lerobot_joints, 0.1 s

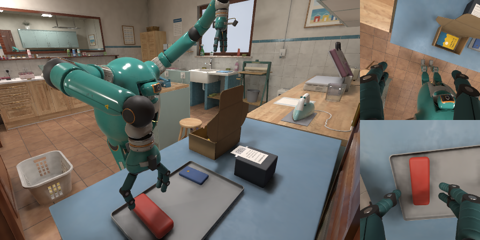R joints 92 81 -98 67 110 -75 -70, 503 -519 87, 0 0 -100, 31 95 0, 77, tips 0 -48 146, 12 46 147, -12 46 147. L joints 132 58 -82 66 -60 116 -47, 466 198 448, 0 0 -100, 0 -100 0, 126, tips 0 75 145, 12 -74 147, -12 -74 147. Torso joints 479. Base. Camera 769 -810 447, -45 82 -36, 88 47 -2
{"right_j1.pos": 92.4, "right_j2.pos": 80.8, "right_j3.pos": -98.2, "right_j4.pos": 67.3, "right_j5.pos": 110.1, "right_j6.pos": -75.2, "right_j7.pos": -70.2, "right_grip.pos": 61, "right_thumb_x.pos": 0.0, "right_thumb_y.pos": -47.8, "right_thumb_z.pos": 145.8, "right_index_x.pos": 11.5, "right_index_y.pos": 46.4, "right_index_z.pos": 146.5, "right_middle_x.pos": -11.5, "right_middle_y.pos": 46.2, "right_middle_z.pos": 146.5, "left_j1.pos": 132.2, "left_j2.pos": 57.5, "left_j3.pos": -82.5, "left_j4.pos": 65.8, "left_j5.pos": -60.4, "left_j6.pos": 115.7, "left_j7.pos": -47.2, "left_grip.pos": 100, "left_thumb_x.pos": 0.0, "left_thumb_y.pos": 75.1, "left_thumb_z.pos": 145.4, "left_index_x.pos": 11.5, "left_index_y.pos": -74.1, "left_index_z.pos": 146.5, "left_middle_x.pos": -11.5, "left_middle_y.pos": -74.1, "left_middle_z.pos": 146.5, "t1.pos": 479.2, "forward.pos": 0.0, "left.pos": 0.0, "turn_left.pos": 0.0}

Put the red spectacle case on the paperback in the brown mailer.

{"right_j1.pos": 90.9, "right_j2.pos": 80.1, "right_j3.pos": -98.1, "right_j4.pos": 66.8, "right_j5.pos": 110.0, "right_j6.pos": -73.8, "right_j7.pos": -70.3, "right_grip.pos": 61, "right_thumb_x.pos": 0.0, "right_thumb_y.pos": -48.0, "right_thumb_z.pos": 145.8, "right_index_x.pos": 11.5, "right_index_y.pos": 46.8, "right_index_z.pos": 146.5, "right_middle_x.pos": -11.5, "right_middle_y.pos": 47.0, "right_middle_z.pos": 146.5, "left_j1.pos": 132.2, "left_j2.pos": 57.5, "left_j3.pos": -82.5, "left_j4.pos": 65.7, "left_j5.pos": -60.4, "left_j6.pos": 115.7, "left_j7.pos": -47.2, "left_grip.pos": 100, "left_thumb_x.pos": 0.0, "left_thumb_y.pos": 75.1, "left_thumb_z.pos": 145.4, "left_index_x.pos": 11.5, "left_index_y.pos": -74.1, "left_index_z.pos": 146.5, "left_middle_x.pos": -11.5, "left_middle_y.pos": -74.1, "left_middle_z.pos": 146.5, "t1.pos": 479.2, "forward.pos": 0.1, "left.pos": 0.0, "turn_left.pos": 0.0}
